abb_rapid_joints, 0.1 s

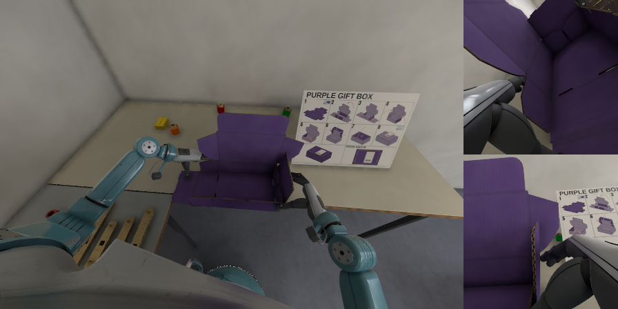R joints -8 10 -12 124 34 -38 23, 431 -71 859, 28 75 -60, 95 -13 29, 96, tips 13 -14 122, 21 104 125, 5 106 126. L joints 11 36 -4 103 73 -65 -47, 462 255 805, 13 -18 -97, -58 78 -23, 96, tips 24 15 121, 33 -144 96, 4 -154 102. Torso joints 283. Base. Head 17 50. Camera 150 22 1334, 61 19 -77, 30 -96 0
T_ROB_R: MoveAbsJ [-8.2,9.5,-11.8,123.8,34.0,-37.5,23.0], vmax, fine, tool0;
T_ROB_R: g_MoveTo 96.0;
T_ROB_R: Set_thumb [13.2,-14.5,121.6];
T_ROB_R: Set_index [21.5,103.6,124.9];
T_ROB_R: Set_middle [4.5,106.4,125.6];
T_ROB_L: MoveAbsJ [11.4,36.5,-4.1,102.8,72.7,-64.6,-47.3], vmax, fine, tool0;
T_ROB_L: g_MoveTo 96.0;
T_ROB_L: Set_thumb [24.0,15.3,121.0];
T_ROB_L: Set_index [33.4,-143.9,95.6];
T_ROB_L: Set_middle [4.3,-153.5,101.8];
Set_torso [283.3];
Set_base [0.0,0.0,0.0];
Set_head [17.2,50.0];

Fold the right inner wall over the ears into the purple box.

T_ROB_R: MoveAbsJ [-6.9,9.5,-12.2,123.5,33.2,-38.2,24.3], vmax, fine, tool0;
T_ROB_R: Set_thumb [16.2,-9.5,122.6];
T_ROB_R: Set_index [22.2,106.1,124.1];
T_ROB_R: Set_middle [4.4,105.8,125.7];
T_ROB_L: MoveAbsJ [10.2,35.6,-3.8,101.1,75.0,-63.2,-52.3], vmax, fine, tool0;
T_ROB_L: Set_thumb [20.8,11.1,123.2];
T_ROB_L: Set_index [36.6,-143.9,95.0];
T_ROB_L: Set_middle [4.4,-152.8,102.6];
Set_base [-0.1,0.0,0.0];
